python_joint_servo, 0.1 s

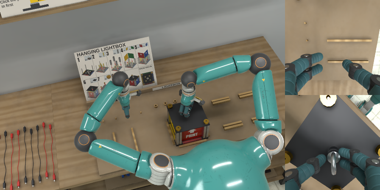R joints 153 46 -97 107 -56 76 131, 399 13 174, 1 0 -100, -69 72 -1, 22, tips 0 -20 146, 12 19 147, -12 20 146. L joints 110 89 -53 108 -71 108 -132, 457 304 205, 0 0 -100, -100 5 0, 34, tips 0 26 146, 12 -25 147, -12 -25 146. Torso joints 362. Base. Camera -558 350 1549, 63 -8 -77, -22 -97 -8
right.servo_j([2.676, 0.798, -1.691, 1.872, -0.983, 1.328, 2.290])
right.gripper.move(0.022)
right.move_thumb(0.000, -0.020, 0.146)
right.move_index(0.012, 0.019, 0.147)
right.move_middle(-0.012, 0.020, 0.146)
left.servo_j([1.925, 1.554, -0.917, 1.891, -1.234, 1.886, -2.305])
left.gripper.move(0.034)
left.move_thumb(0.000, 0.026, 0.146)
left.move_index(0.012, -0.025, 0.147)
left.move_middle(-0.012, -0.025, 0.146)
torso.move(0.362)
base.move(0.000, 0.000, 0.000)

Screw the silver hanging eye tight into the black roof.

right.servo_j([2.596, 0.796, -1.592, 1.867, -1.038, 1.399, 1.820])
right.gripper.move(0.026)
right.move_thumb(0.000, -0.022, 0.146)
right.move_index(0.012, 0.021, 0.147)
left.move_index(0.012, -0.025, 0.146)
